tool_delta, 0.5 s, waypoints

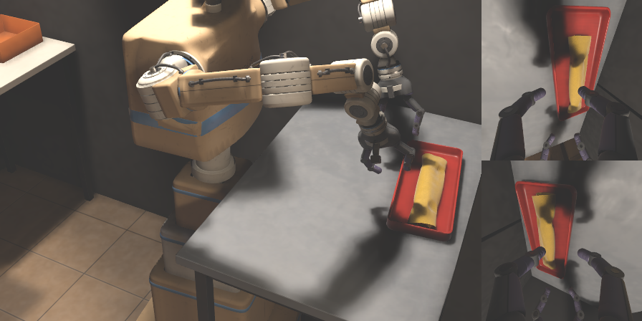R 353 859 1164, 42 89 17, -88 35 32, 52, tips 0 -34 146, 0 34 146. L 410 860 1320, 25 92 -32, 88 -35 -33, 52, tips 0 35 146, 0 -34 146. Base. Camera 984, -1 58 81, 100 1 0

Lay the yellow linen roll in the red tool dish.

R495519478499500500501t500499500i500501500 L493481478501500500501t500500500i500499500 B500500500
